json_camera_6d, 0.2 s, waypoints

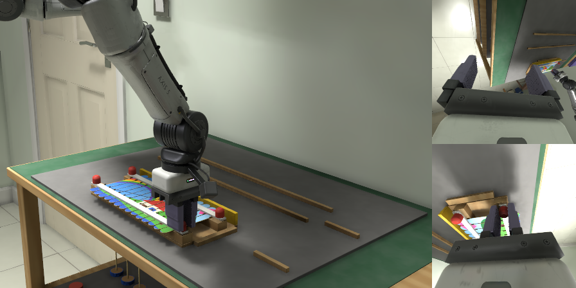R -64 140 1035, -2 96 29, -75 18 -63, 17. L -254 -256 1704, 24 97 -2, 58 -16 -80, 94. Base. Camera 492, 1 -96 -29
{"right": {"position": [-0.064, 0.140, 1.035], "rotation": [0.657, 0.229, -0.719, -0.754, 0.178, -0.632], "gripper": 0.017}, "left": {"position": [-0.254, -0.256, 1.704], "rotation": [0.777, -0.179, 0.604, 0.582, -0.164, -0.797], "gripper": 0.094}, "base": [0.000, 0.000, 0.000]}

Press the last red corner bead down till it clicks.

{"right": {"position": [-0.064, 0.139, 1.035], "rotation": [0.655, 0.229, -0.720, -0.755, 0.180, -0.630], "gripper": 0.014}, "left": {"position": [-0.254, -0.256, 1.704], "rotation": [0.777, -0.179, 0.604, 0.582, -0.164, -0.797], "gripper": 0.094}, "base": [0.000, 0.000, 0.000]}
